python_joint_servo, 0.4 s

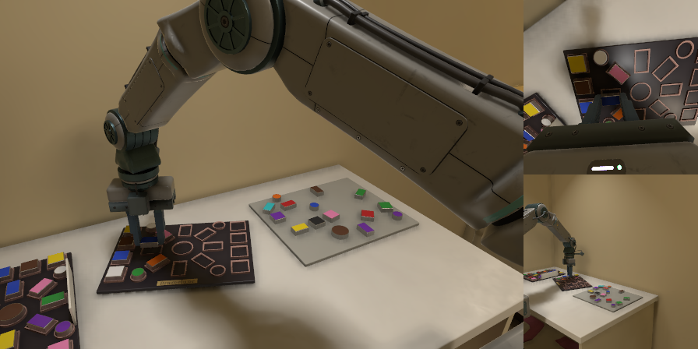R joints -25 60 -5 68 6 53 41, 654 251 42, -1 1 -100, -37 -93 -1, 33. Torso joints 538. Base. Camera 31 319 469, 80 -40 -45, -45 -89 -1
arm.servo_j([-0.436, 1.039, -0.079, 1.191, 0.108, 0.923, 0.708])
arm.gripper.move(0.033)
torso.move(0.538)
base.move(0.000, 0.000, 0.000)

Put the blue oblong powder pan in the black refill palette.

arm.servo_j([-0.435, 1.065, -0.078, 1.187, 0.110, 0.901, 0.708])
arm.gripper.move(0.028)
